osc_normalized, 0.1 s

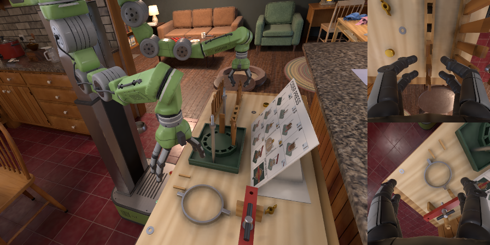R 510 -390 232, 0 0 -100, 60 80 0, 126, tips 18 -74 147, 18 74 147, -18 74 147, -18 -74 147. L 585 332 151, -1 -2 -100, -100 -1 1, 46, tips 18 31 147, 18 -31 146, -18 -31 147, -18 31 147. Base. Camera 716 -755 668, -35 74 -58, 93 35 -11

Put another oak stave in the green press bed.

[0.000, 0.000, 0.000, 0.000, 0.000, 0.000, -1.00, 0.000, 0.000, 0.000, 0.000, 0.000, 0.000, 0.000, 0.000, 0.000, 0.000, 0.000, 0.000, 0.002, -0.003, -0.067, 0.000, 0.000, 0.000, 0.27, 0.000, 0.000, 0.000, 0.000, 0.000, 0.000, 0.000, 0.000, 0.000, 0.000, 0.000, 0.000, 0.000, 0.000, 0.000]
